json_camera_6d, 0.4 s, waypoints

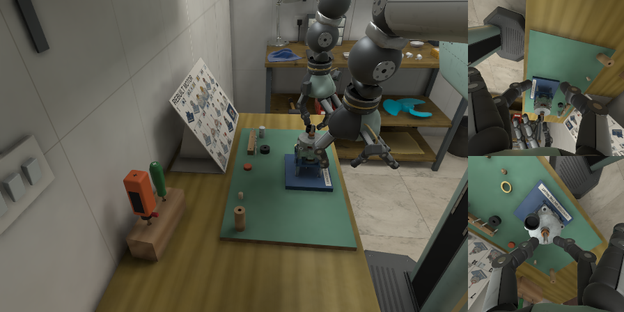R 229 -97 842, 6 83 55, 67 38 -64, 23, tips 0 -21 145, 23 102 130, 0 19 147, -23 102 130. L 228 12 624, 4 70 71, -100 3 2, 46, tips 0 33 145, 23 -102 130, 0 -31 146, -23 -102 130. Base. Camera 1459, -4 -82 -58
{"right": {"position": [0.229, -0.097, 0.842], "rotation": [0.739, -0.409, 0.535, 0.671, 0.377, -0.639], "gripper": 0.023, "thumb": [0.000, -0.021, 0.145], "index": [0.023, 0.102, 0.130], "middle": [0.000, 0.019, 0.147], "ring": [-0.023, 0.102, 0.130]}, "left": {"position": [0.228, 0.012, 0.624], "rotation": [0.010, 0.714, -0.701, -0.999, 0.033, 0.020], "gripper": 0.046, "thumb": [0.000, 0.033, 0.145], "index": [0.023, -0.102, 0.130], "middle": [0.000, -0.031, 0.146], "ring": [-0.023, -0.102, 0.130]}, "base": [0.000, 0.000, 0.000]}

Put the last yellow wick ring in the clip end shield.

{"right": {"position": [0.228, -0.114, 0.830], "rotation": [0.739, -0.410, 0.534, 0.671, 0.378, -0.638], "gripper": 0.023, "thumb": [0.000, -0.021, 0.145], "index": [0.023, 0.102, 0.129], "middle": [0.000, 0.020, 0.147], "ring": [-0.023, 0.102, 0.130]}, "left": {"position": [0.228, 0.012, 0.624], "rotation": [0.010, 0.713, -0.701, -0.999, 0.033, 0.020], "gripper": 0.046, "thumb": [0.000, 0.034, 0.145], "index": [0.023, -0.103, 0.130], "middle": [0.000, -0.031, 0.146], "ring": [-0.023, -0.103, 0.130]}, "base": [0.000, 0.000, 0.000]}
